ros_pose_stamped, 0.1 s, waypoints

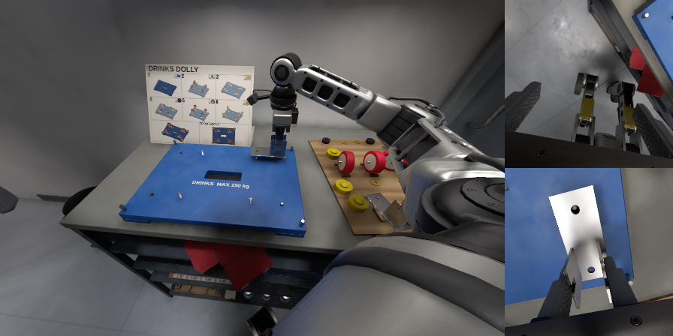R 438 -367 957, 0 -1 -100, 77 -64 0, 36. L 359 179 1108, 0 0 -100, 0 -100 0, 110. Base. Head -34 42. Camera 110 -47 1258, 62 -42 -67, -56 -83 0
right_pose: {position: {x: 0.4378, y: -0.3669, z: 0.9571}, orientation: {x: 0.906, y: 0.424, z: -0.004, w: 0.003}}
right_gripper: {position: 0.0359}
left_pose: {position: {x: 0.3588, y: 0.1790, z: 1.1082}, orientation: {x: 1.000, y: 0.000, z: 0.000, w: 0.000}}
left_gripper: {position: 0.1100}
base: {forward: 0.0000, left: 0.0000, turn_left: 0.000}
head: {pan: -0.593, tilt: 0.731}

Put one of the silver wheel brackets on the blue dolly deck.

right_pose: {position: {x: 0.4373, y: -0.3641, z: 0.9551}, orientation: {x: 0.905, y: 0.425, z: -0.005, w: 0.004}}
right_gripper: {position: 0.0255}
left_pose: {position: {x: 0.3587, y: 0.1792, z: 1.1082}, orientation: {x: 1.000, y: 0.000, z: 0.000, w: 0.000}}
head: {pan: -0.587, tilt: 0.734}
